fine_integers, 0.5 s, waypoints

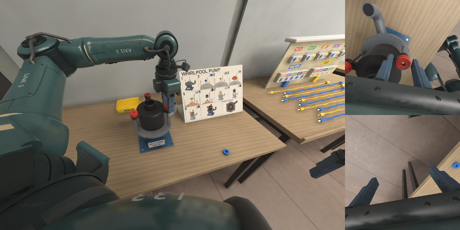R 383 -279 206, 0 0 -100, 0 100 0, 110. L 415 232 232, 0 1 -100, -58 -82 -1, 39. Base. Head 29 41. Camera 103 40 505, 66 36 -66, 48 -88 0
38288,-27872,20553,0,31415,1,11000,41549,23190,23216,-29867,9485,-12,3930,0,0,0,4984,7204

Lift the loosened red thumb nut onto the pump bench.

38255,-27865,20594,-1,31416,4,11000,41541,23191,23296,-19484,24597,32,3930,-8,-5,-1,4981,7204
